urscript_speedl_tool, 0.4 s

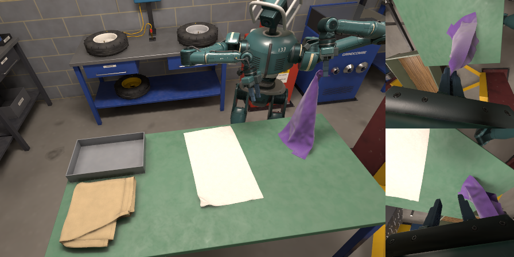R 292 748 1012, 26 90 -35, 70 8 71, 37. L 581 600 969, 11 92 -37, 36 31 88, 3. Base. Camera 1823, -3 69 73, 100 5 0

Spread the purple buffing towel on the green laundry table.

speedl(in_tool([0.010, -0.048, -0.001, 0.04, 0.01, 0.08]), a=5) # right
rq_move(170) # right
speedl(in_tool([0.026, -0.064, 0.017, 0.02, 0.02, 0.11]), a=5) # left
rq_move(252) # left
set_base([-0.038, -0.007, 0.097])
